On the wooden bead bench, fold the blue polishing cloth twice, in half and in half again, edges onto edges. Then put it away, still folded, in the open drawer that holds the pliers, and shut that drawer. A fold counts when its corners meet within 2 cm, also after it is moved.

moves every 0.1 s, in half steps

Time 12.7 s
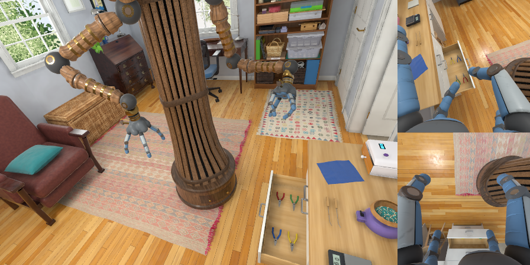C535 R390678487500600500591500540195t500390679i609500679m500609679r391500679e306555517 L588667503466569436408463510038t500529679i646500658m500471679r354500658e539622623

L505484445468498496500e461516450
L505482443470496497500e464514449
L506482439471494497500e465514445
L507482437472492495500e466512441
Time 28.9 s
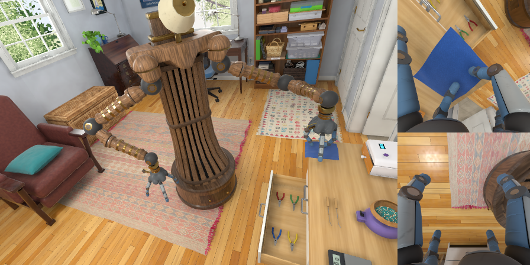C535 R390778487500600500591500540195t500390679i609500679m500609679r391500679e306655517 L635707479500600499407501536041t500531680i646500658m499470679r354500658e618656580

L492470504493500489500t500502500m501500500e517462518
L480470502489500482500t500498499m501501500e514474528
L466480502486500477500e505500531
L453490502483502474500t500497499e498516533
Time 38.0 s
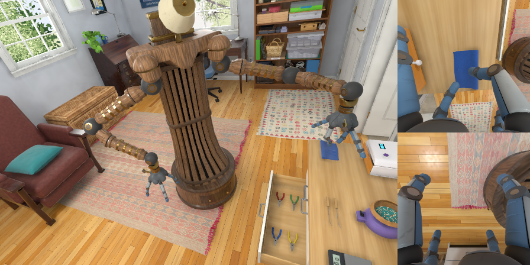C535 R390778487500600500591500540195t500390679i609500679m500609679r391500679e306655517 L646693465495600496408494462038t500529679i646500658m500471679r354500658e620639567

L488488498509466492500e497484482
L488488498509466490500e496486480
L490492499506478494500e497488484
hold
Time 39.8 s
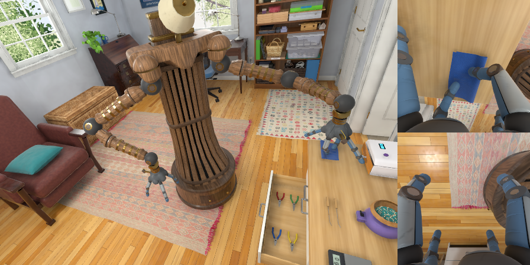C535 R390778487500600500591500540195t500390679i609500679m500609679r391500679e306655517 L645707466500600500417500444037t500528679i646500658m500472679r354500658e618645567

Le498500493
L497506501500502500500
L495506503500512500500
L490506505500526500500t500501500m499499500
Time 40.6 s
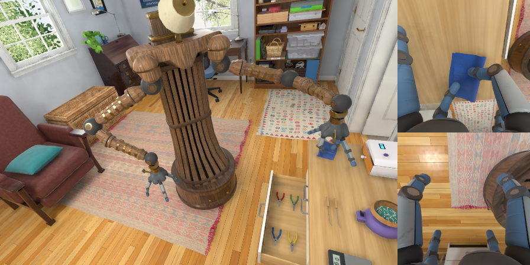C535 R390778487500600500591500540195t500390679i609500679m500609679r391500679e306655517 L643707467500600500404500472036t500528678i646500658m500472678r354500658e619645569

L487506507500536500500t500503501m500499501e503496499
L486506506499536502500e503496499
L486506506501536503500e502492501
L486506506502536501500t500502501m501499501e501496498
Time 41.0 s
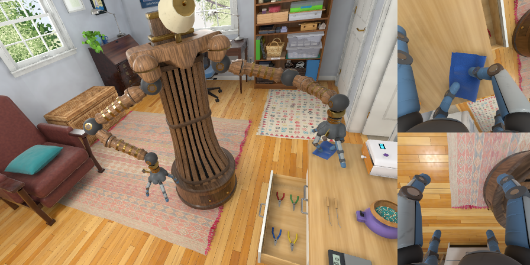C535 R390778487500600500591500540195t500390679i609500679m500609679r391500679e306655517 L641707468500600500400500499038t500529679i646500658m499471679r354500658e620643571

L486506504500536500500e500500500
L486506506499534502500e501498503
L486506506501534503500
L487506507502536501500
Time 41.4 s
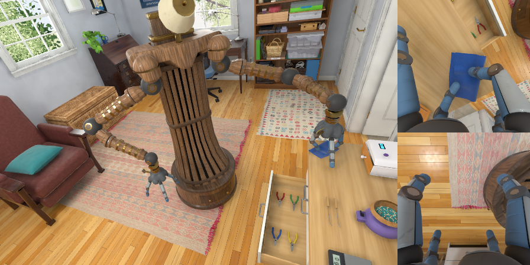C535 R390778487500600500591500540195t500390679i609500679m500609679r391500679e306655517 L638707469500600500403500526038t500529679i646500658m499472679r354500658e620643572

L487506507500536500500
L487506507500536500500m502498501
L487506507500536500500
L486506506502536501500e501492503
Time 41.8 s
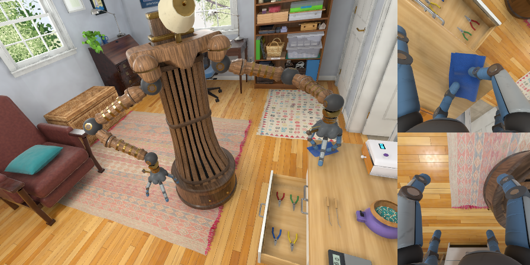C535 R390778487500600500591500540195t500390679i609500679m500609679r391500679e306655517 L636707470500600499414501551037t500529678i646500658m500471679r354500658e621643574

L486506506501536503500e503488499
L486506506499536502500t500502502
L487506507500534500500
L487506507502534501500
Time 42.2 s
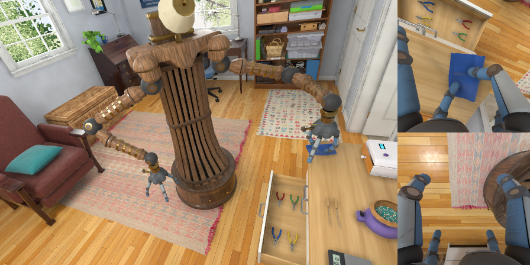C535 R390778487500600500591500540195t500390679i609500679m500609679r391500679e306655517 L634707471500600499431500572037t500528679i646500658m500471679r354500658e622641575

L487506507502536501500
L486506506500536500500
L490506505500524500500t500504501
Lm500499501
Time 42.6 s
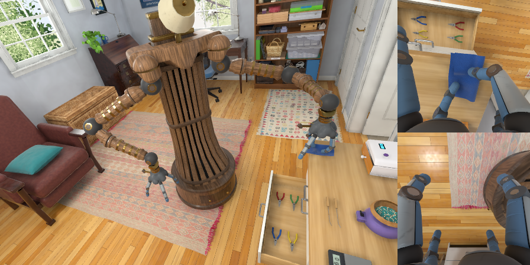C535 R390778487500600500591500540195t500390679i609500679m500609679r391500679e306655517 L632707472500600500450500586037t500528679i646500658m501471679r354500658e622641576

hold
hold
L496486505494496498500e505490512
L494468506487492494500
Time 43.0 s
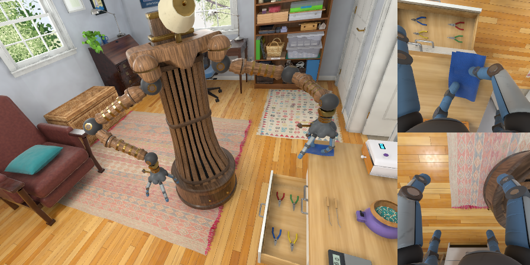C535 R390778487500600500591500540195t500390679i609500679m500609679r391500679e306655517 L632706472500600498449502586041t500531680i646500658m500470680r354500658e622640578

L484468510482488490500t500499500
L474482515479482487500t500498499m500501499
L469492520478478485500t500498499
L465498518478478485500
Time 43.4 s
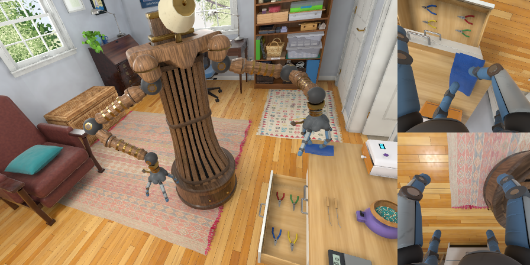C535 R390778487500600500591500540195t500390679i609500679m500609679r391500679e306655517 L627701475512598484439520577039t500529679i646500658m500471679r354500658e623644590

L464500520478478485500
L465500518476478484500e494528546
L466504516476478484500
L468510515478480483500
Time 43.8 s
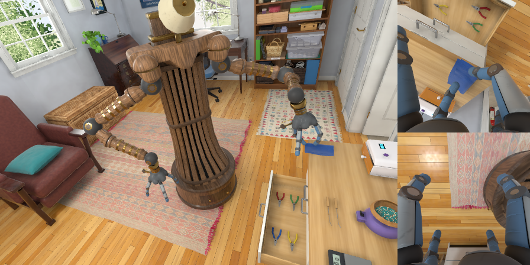C535 R390778487500600500591500540195t500390679i609500679m500609679r391500679e306655517 L620701478528591470431541559038t500529679i646500658m500471679r354500658e622651601

L473514513480480477500
L476516509481482475500
L479518508481484475500
L479520508481484473500e484536497
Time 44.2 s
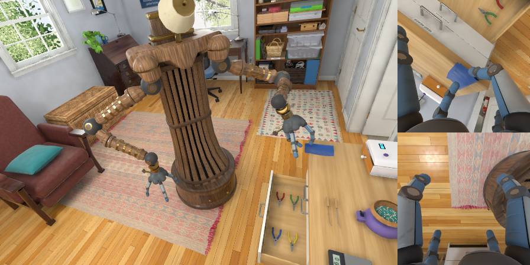C535 R390778487500600500591500540195t500390679i609500679m500609679r391500679e306655517 L616704480548579462433561541038t500529679i646500658m500471679r354500658e618660604

L483524507481482473500e484534491
L488528505481484473500
L496530499485486474500
L506528495490490478500
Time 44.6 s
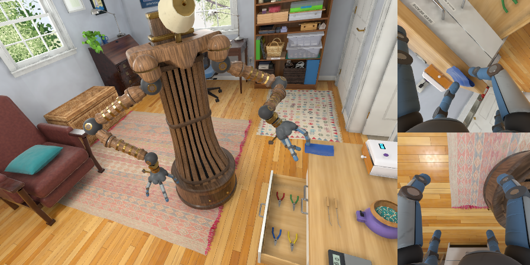C535 R390778487500600500591500540195t500390679i609500679m500609679r391500679e306655517 L615709480567562459442578524038t500529679i646500658m500471679r354500658e614669602

L516518495495494488500
L523506493
L526502491e508488496
L525502493e509484497
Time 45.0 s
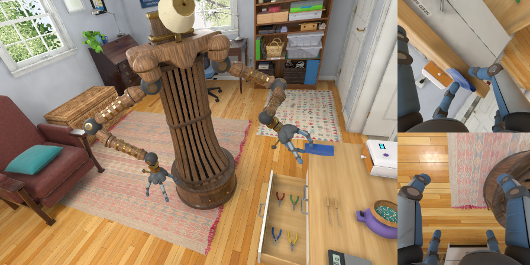C535 R390778487500600500591500540195t500390679i609500679m500609679r391500679e306655517 L619711478571557460446582521038t500529679i646500658m500471679r354500658e613670601

L514500496e505492497
hold
hold
L497498501t500497500m500503500
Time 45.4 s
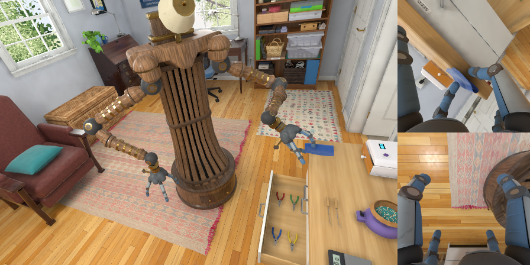C535 R390778487500600500591500540195t500390679i609500679m500609679r391500679e306655517 L621711478571557460446582521038t500529679i646500658m500471679r354500658e614669601

L495498503t500495500m500505500
L495498503t500495500
L495496503t500495500m500505500
L495496503t500495500m500505500
